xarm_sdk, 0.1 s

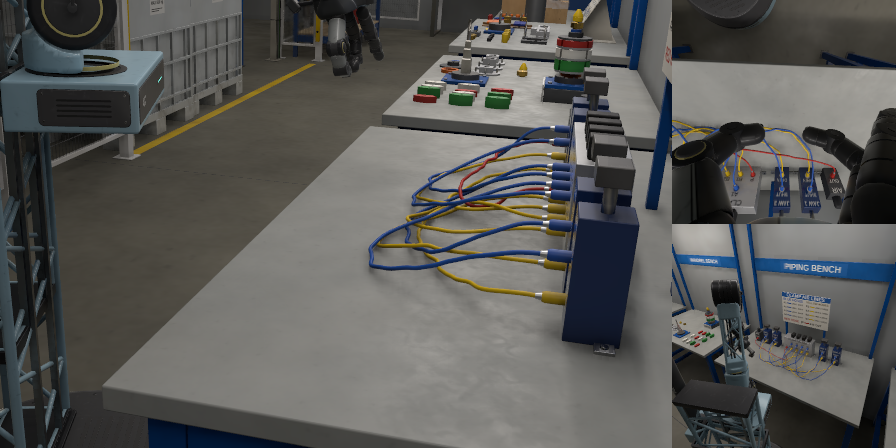R 530 180 1034, 18 -5 -98, 33 94 1, 45, tips 0 -36 158, 30 122 160, 0 33 160, -30 125 157. Base. Camera 368 -1426 1293, 9 94 -33, 100 -8 4
arm.set_servo_cartesian([529.7, 179.8, 1033.9, 179.2, 10.5, 160.4])
arm.set_gripper_position(254)
arm.move_thumb(0.0, -35.5, 157.9)
arm.move_index(30.3, 121.8, 159.6)
arm.move_middle(0.0, 33.3, 160.1)
arm.move_ring(-30.3, 124.9, 156.9)
base.move(0.0, 0.0, 0.0)

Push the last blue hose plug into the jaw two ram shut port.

arm.set_servo_cartesian([514.5, 183.7, 1034.0, 179.3, 10.1, 160.3])
arm.set_gripper_position(253)
arm.move_thumb(0.0, -35.7, 158.1)
arm.move_index(30.3, 125.7, 155.7)
arm.move_middle(0.0, 33.4, 160.2)
arm.move_ring(-30.3, 124.9, 157.0)
